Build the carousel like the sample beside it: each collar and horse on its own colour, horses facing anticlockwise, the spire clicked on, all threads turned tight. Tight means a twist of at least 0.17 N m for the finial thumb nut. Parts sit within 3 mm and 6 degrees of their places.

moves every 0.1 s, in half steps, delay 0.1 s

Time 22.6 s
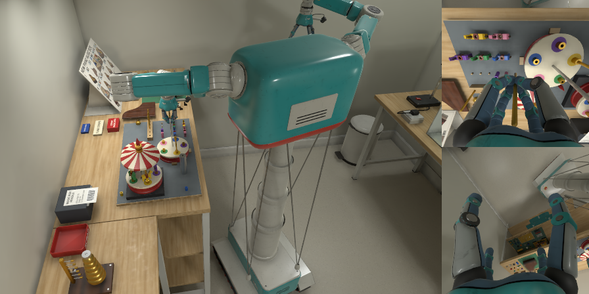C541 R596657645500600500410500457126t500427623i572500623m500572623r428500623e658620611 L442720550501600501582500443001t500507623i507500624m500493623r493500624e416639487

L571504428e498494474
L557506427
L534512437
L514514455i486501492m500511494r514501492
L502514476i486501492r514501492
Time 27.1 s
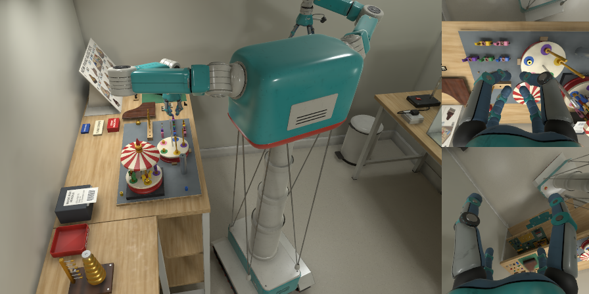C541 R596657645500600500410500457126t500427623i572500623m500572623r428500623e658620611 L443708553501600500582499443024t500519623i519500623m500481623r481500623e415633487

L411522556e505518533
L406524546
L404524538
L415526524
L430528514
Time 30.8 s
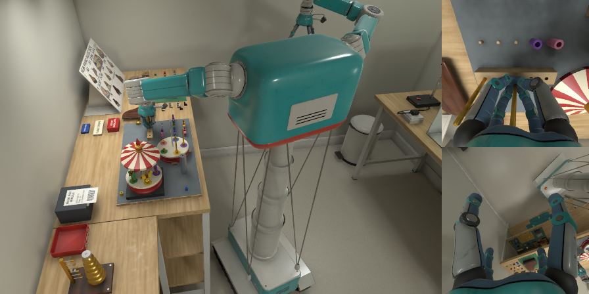C541 R596657645500600500410500457126t500427623i572500623m500572623r428500623e658620611 L410740569500600500582500443001t500507623i507500624m500493624r493500623e422653505

L502474498
L500448498500502500500r511500493
L501420494500506500500
L500410478500516498500
L496422453500526498500
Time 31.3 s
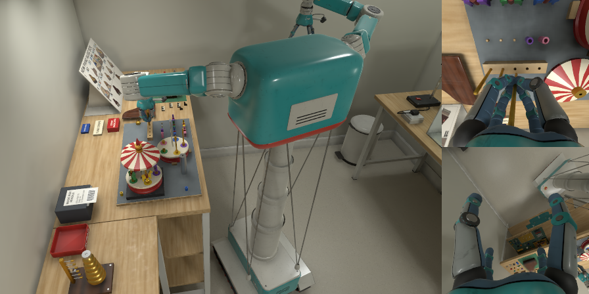C541 R596657645500600500410500457126t500427623i572500623m500572623r428500623e658620611 L410727568500600501580500440001t500507623i507500624m500493624r493500623e420647502

L498446434500532500500
L505470422500534500500
L511486421500536500500
L517496425500536498500
L522500430500534498500
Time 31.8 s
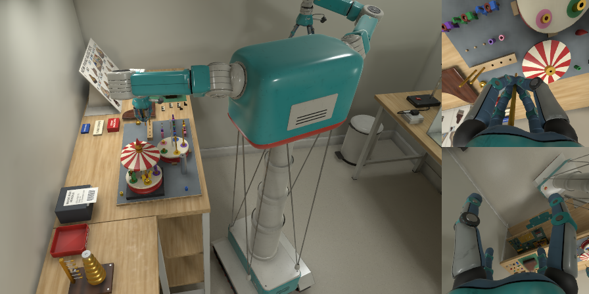C541 R596657645500600500410500457126t500427623i572500623m500572623r428500623e658620611 L411718549500600501558501419001t500507623i507500624m500493624r493500623e415635484

L528502432500534500500
L534504435500536500500
L542504436498536500500
L548506438498536500500
L558506441500536498500
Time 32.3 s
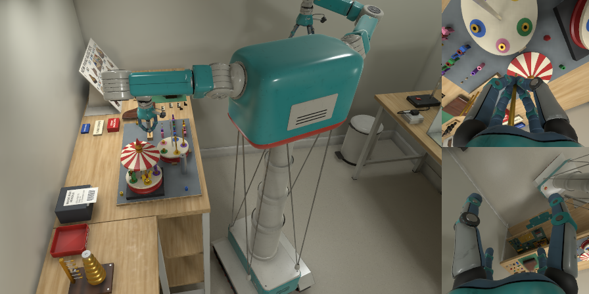C541 R596657645500600500410500457126t500427623i572500623m500572623r428500623e658620611 L420719531501600501528500404001t500507623i507500624m500493624r493500623e416628470

L563508445500532498500
L562514453500526500500
L549518468500518500500
L526518484500510500500i488500492r510500494
L510514495
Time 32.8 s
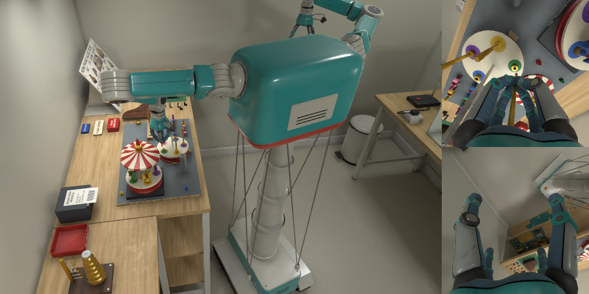C541 R596657645500600500410500457126t500427623i572500623m500572623r428500623e658620611 L435723520501600501504501400001t500507623i507500624m500493624r493500623e418625463

L502506498500502500500
hold
hold
hold
L502500500
L502502500
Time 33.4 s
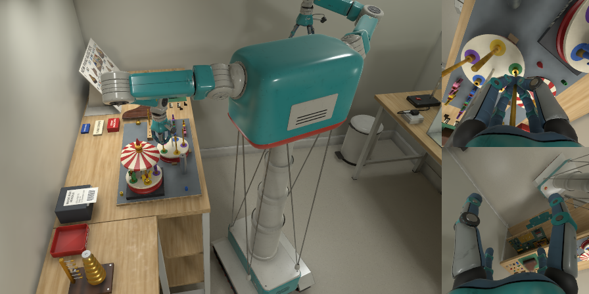C541 R596657645500600500410500457126t500427623i572500623m500572623r428500623e658620611 L435725519501600501502501400001t500507623i507500623m500493624r492500623e417627464

L502504500
L500506498
L500508498
L500508498
L500506498
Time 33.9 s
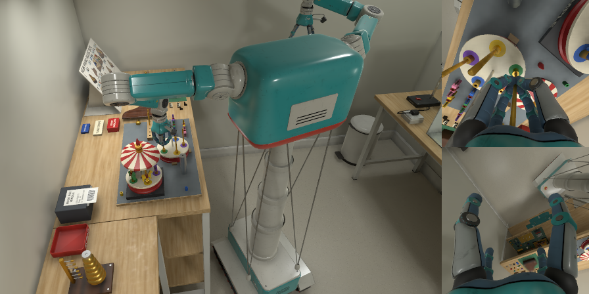C541 R596657645500600500410500457126t500427623i572500623m500572623r428500623e658620611 L435727520501600501502501400001t500507623i507500623m500493624r492500623e417628464

L500506498
L500508498
L500506496
L500502496
L500500498
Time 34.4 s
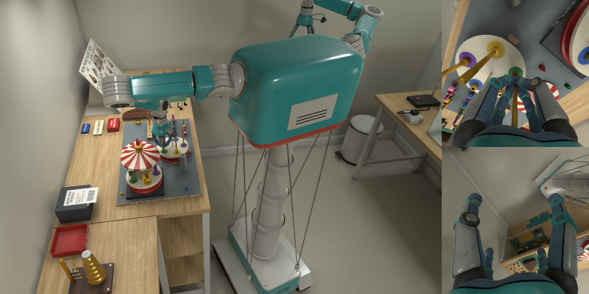C541 R596657645500600500410500457126t500427623i572500623m500572623r428500623e658620611 L435729519501600501502501400001t500507623i507500623m500493624r492500623e417630465

hold
hold
L500496498t500494496i491500495m500510494r508500496
Lt500498499i497500499m500504498r503500499
Lt500501500i501500500m500499500r499500500
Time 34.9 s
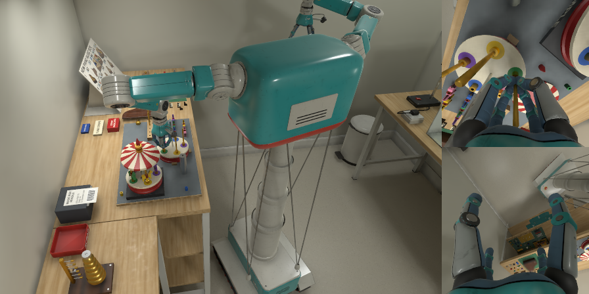C541 R596657645500600500410500457126t500427623i572500623m500572623r428500623e658620611 L435729519501600501502501400001t500507623i507500623m500493624r492500623e417630465

Lt500502500i502500500m500498500r498500500
Lt500503500i503500500m500497500r497500500
L500494500t500504500i504500500m500496500r496500500
L500480500t500509500i509500500m500490500r491500500
L502462500
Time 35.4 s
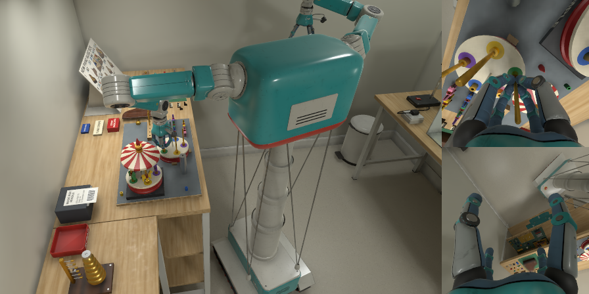C541 R596657645500600500410500457126t500427623i572500623m500572623r428500623e658620611 L435729519501600501502501400008t500511623i510500623m500490624r489500623e417630465

L502432498m500493500
L502408498i504500500m500497500
L500400502500498500500
L495408510500492500500
L479430532500482498500
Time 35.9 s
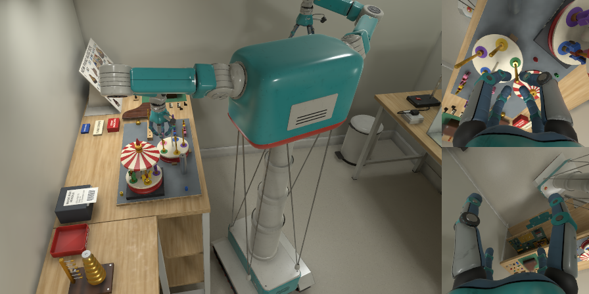C541 R596657645500600500410500457126t500427623i572500623m500572623r428500623e658620611 L435710519501600501503501400024t500518623i518500623m500481624r482500623e420617460

L465458557500474498500
L457486572500468500500e482532549
L457504578500464500500e480540562
L461512575500464500500e482544561
L464516569500464502500
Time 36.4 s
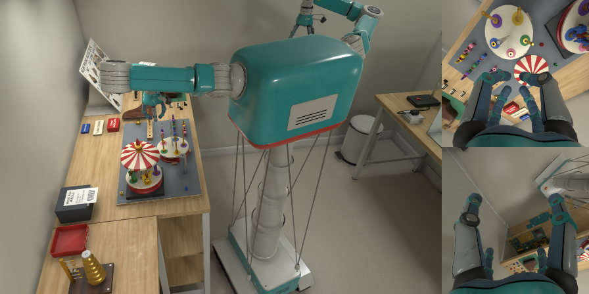C541 R596657645500600500410500457126t500427623i572500623m500572623r428500623e658620611 L427701533501600501524500403024t500518623i519500623m500481624r481500623e417619468

L466520565500462502500
L468520565500464500500
L470522568500464500500
L470524570500464502500
L469530572502464502500
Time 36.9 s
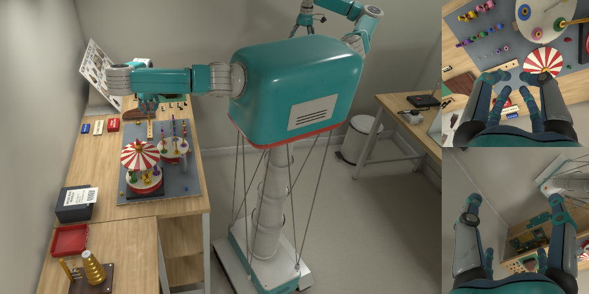C541 R596657645500600500410500457126t500427623i572500623m500572623r428500623e658620611 L417707554502600500559499419024t500518623i519500623m500481624r481500623e415631484

L471534574502464502500
L474538570500468502500
L478538560500476502500
L487532537502486500500
L495524514502494500500
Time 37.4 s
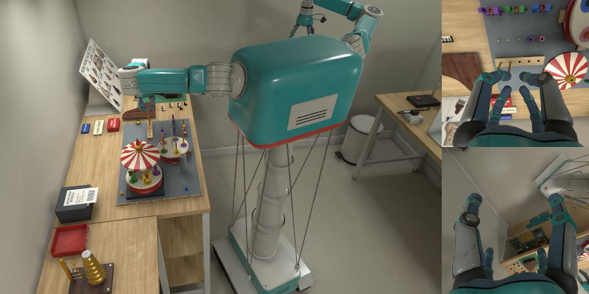C541 R596657645500600500410500457126t500427623i572500623m500572623r428500623e658620611 L410717573501600500580499441024t500518623i519500623m500481624r481500623e419642504

hold
hold
L500498498
R500498498
L500502498
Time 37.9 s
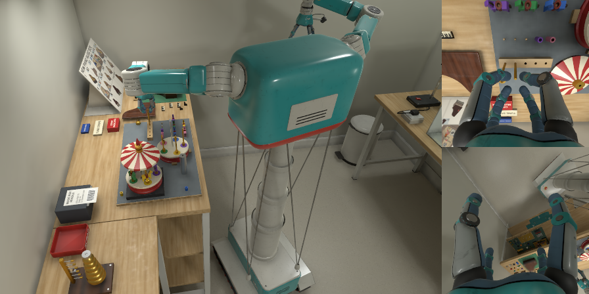C541 R596657645500600500410500457126t500427623i572500623m500572623r428500623e658620611 L409721575501600501582500443024t500518623i519500623m500481624r481500623e420644507

L500518498
L500540498
L500558498
L500562500500500502500
L500554498
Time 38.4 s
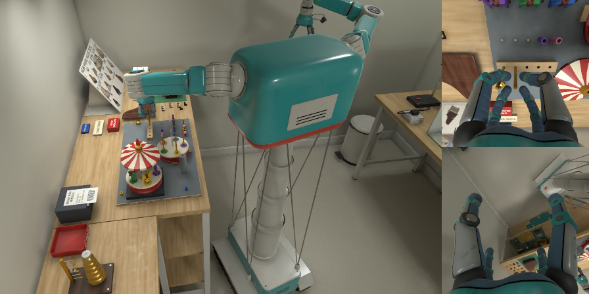C541 R596657645500600500410500457126t500427623i572500623m500572623r428500623e658620611 L409729575501600501582499443024t500518623i519500623m500481624r481500623e422649508

L502540498
L502526498
L500514498
hold
hold
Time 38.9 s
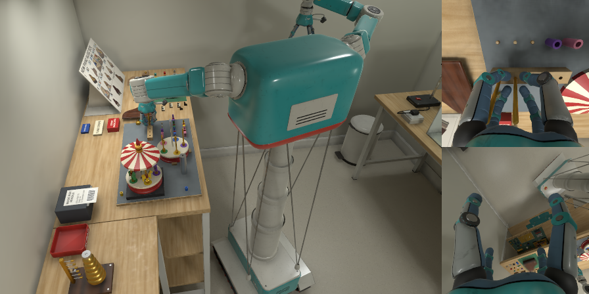C541 R596657645500600500410500457126t500427623i572500623m500572623r428500623e658620611 L409740575500600500582500443024t500518623i519500623m500481624r481500623e425655511

hold
hold
Lt500495500i496500500m500505500r504500500
Li495500500m500506500r505500500
Lt500494500i495500500r505500500
Lt500494500i495500500m500506500r506500500
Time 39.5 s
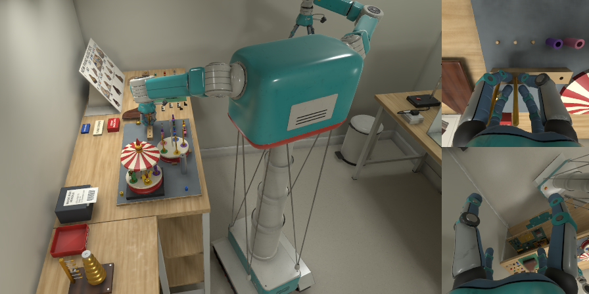C541 R596657645500600500410500457126t500427623i572500623m500572623r428500623e658620611 L409740575500600500582500443016t500514623i516500623m500485624r484500623e425655511

Lt500495500i495500500m500506500r506500500
Lt500495500i495500500m500506500r506500500
Lt500494499i494500499m500507499r506500499
Li494500499m500507499r506500499
Lt500500499i494500500m500502499r506500500
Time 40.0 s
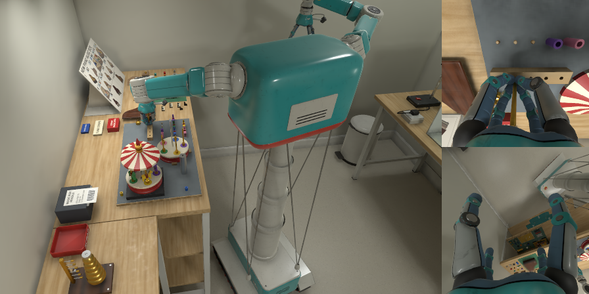C541 R596657645500600500410500457126t500427623i572500623m500572623r428500623e658620611 L409740575500600500582500443003t500508624i509500623m500491624r491500624e425655511

Lt500497498i497500498m500505497r503500498
Lt500493496i493500495m500510494r508500495
Lt500490495i488500492m500515492r512500492
Lm500514492
Li489500494
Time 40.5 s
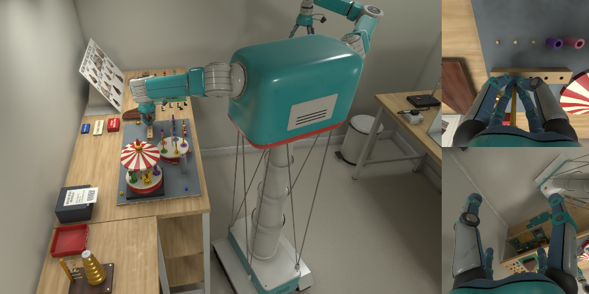C541 R596657645500600500410500457126t500427623i572500623m500572623r428500623e658620611 L409740575500600500582500443001t500507623i508500623m500492624r493500623e425655511

hold
hold
L502482500
L502464500
L502442498
L507428491
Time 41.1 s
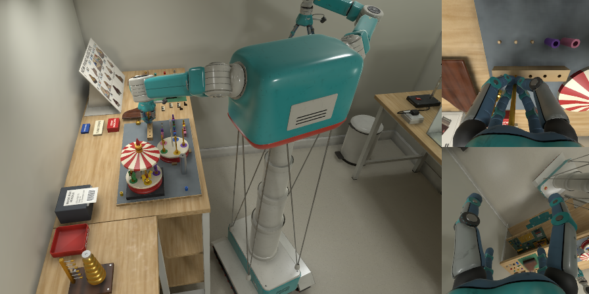C541 R596657645500600500410500457126t500427623i572500623m500572623r428500623e658620611 L409737576500600500582500443001t500507623i508500623m500493624r493500623e424653511

L524434474500506498500
L546450456500512498500
L564468439500516500500
L573480430500518500500
L577490429500518500500
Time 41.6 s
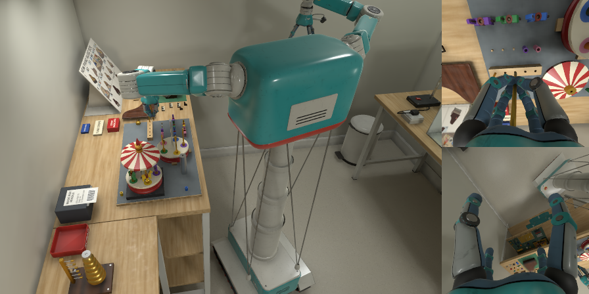C541 R596657645500600500410500457126t500427623i572500623m500572623r428500623e658620611 L418723567500600501577500437001t500507623i508500623m500493624r493500623e418643498

L577492429500520498500
L577496429498520498500
L575498430498518500500
L564502439500514500500
L551508450500510498500
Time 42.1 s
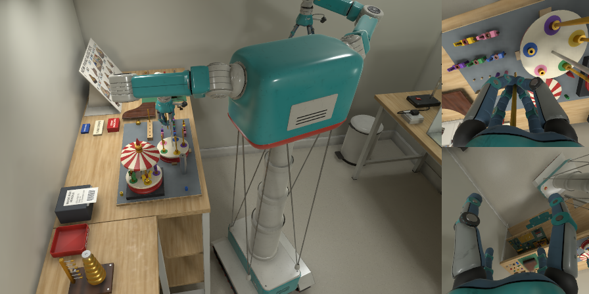C541 R596657645500600500410500457126t500427623i572500623m500572623r428500623e658620611 L438721548500600501565500424001t500507623i508500623m500493624r493500623e416638484

L531514471500506498500
L513514487
L504508496
L502502498
hold
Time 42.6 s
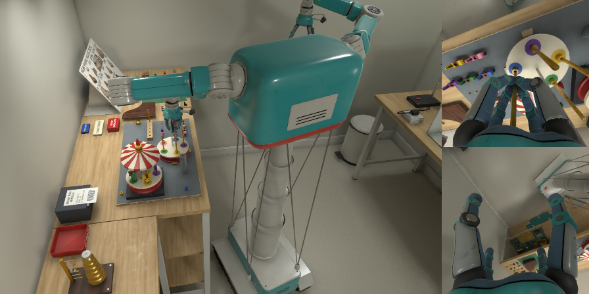C541 R596657645500600500410500457126t500427623i572500623m500572623r428500623e658620611 L445724541501600501561500421001t500507623i508500623m500493624r493500623e416639481

hold
hold
L500500500
L500502500
L500504500
L500506500
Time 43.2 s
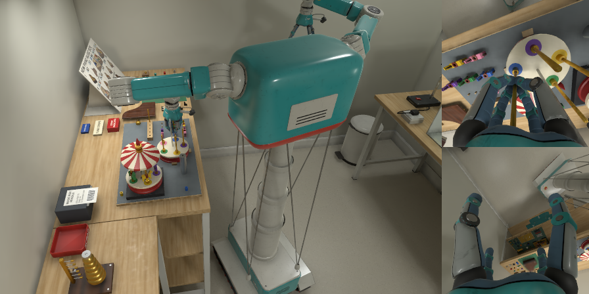C541 R596657645500600500410500457126t500427623i572500623m500572623r428500623e658620611 L445725541501600501561500421001t500507623i508500623m500493624r493500623e416640481

L500508498
L500506498
L500506498
L502508498
L502508498
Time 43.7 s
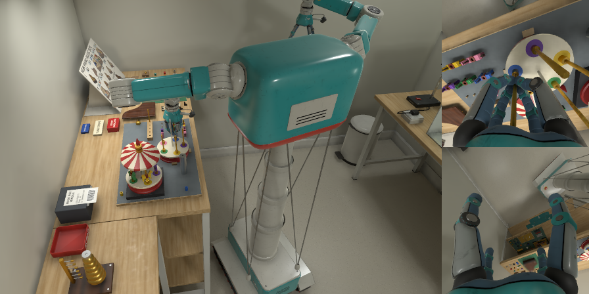C541 R596657645500600500410500457126t500427623i572500623m500572623r428500623e658620611 L445728541501600501561500421001t500507623i508500623m500493624r493500623e416641482

L502506498
hold
hold
L500498498
hold
Lt500494497i492501496m500510494r509501495
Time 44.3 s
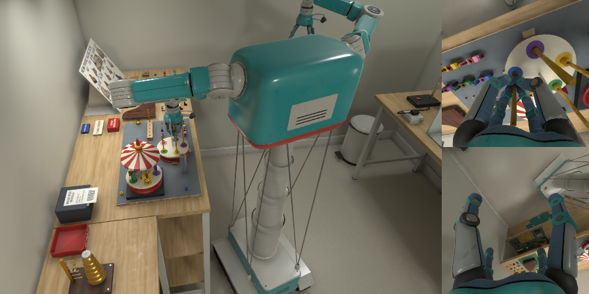C541 R596657645500600500410500457126t500427623i572500623m500572623r428500623e658620611 L446729541501600501561500421001t500507623i508500623m500493624r493500623e416642482

Lt500498499i497500499m500504498r503500498
L502496498t500501500i501500500m500499500r499500500
Lt500502500i502500500m500498500r498500500
Lt500503500i503500500m500497500r497500500
Lt500504500i504500500m500496500r496500500
